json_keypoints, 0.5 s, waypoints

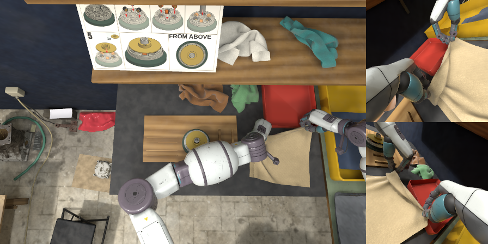R 836 -114 85, -1 0 -100, 65 76 -1, 0, tips 25 55 153, 30 75 154, 6 62 154. L 762 101 55, 0 -1 -100, -96 29 -1, 0, tips 18 -50 153, 31 -64 155, 6 -60 153. Base. Camera 458 383 1209, 25 5 -97, 19 -98 0
{"right": {"points": [836.8, -113.3, 205.4, 829.3, -121.1, 85.4, 842.3, -105.9, 85.3], "thumb": [25.3, 54.7, 152.5], "index": [30.0, 75.0, 153.8], "middle": [6.0, 61.9, 154.0]}, "left": {"points": [760.9, 101.6, 175.2, 751.9, 103.9, 55.1, 771.1, 98.1, 55.3], "thumb": [18.4, -49.6, 152.9], "index": [31.2, -64.2, 155.5], "middle": [5.5, -59.8, 152.8]}, "base": [0.0, 0.0, 0.000]}

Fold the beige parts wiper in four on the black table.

{"right": {"points": [826.9, -115.2, 197.4, 807.1, -137.5, 77.6, 844.8, -93.3, 77.2], "thumb": [21.3, 28.6, 153.4], "index": [29.6, 87.3, 154.6], "middle": [6.0, 87.3, 154.6]}, "left": {"points": [761.1, 101.2, 174.1, 733.2, 109.1, 54.0, 789.2, 91.7, 54.2], "thumb": [21.2, -28.6, 153.3], "index": [29.3, -87.7, 154.5], "middle": [5.5, -87.3, 154.5]}, "base": [0.1, 0.4, 0.000]}
